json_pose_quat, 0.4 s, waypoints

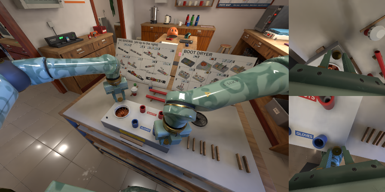R 322 -46 96, -2 0 -100, 28 -96 -1, 33. L 514 220 97, 2 -2 -100, 52 -85 3, 35. Base. Camera 156 14 494, 71 12 -70, 17 -98 0
{"right": {"position": [0.322, -0.046, 0.096], "rotation": [0.002, -0.990, -0.141, 0.010], "gripper": 0.033}, "left": {"position": [0.514, 0.220, 0.097], "rotation": [0.014, 0.962, 0.271, 0.004], "gripper": 0.035}, "base": [0.000, 0.000, 0.000]}

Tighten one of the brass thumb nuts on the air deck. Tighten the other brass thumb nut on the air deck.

{"right": {"position": [0.322, -0.046, 0.095], "gripper": 0.021}, "left": {"position": [0.513, 0.220, 0.097], "rotation": [0.014, 0.962, 0.272, 0.004], "gripper": 0.023}}
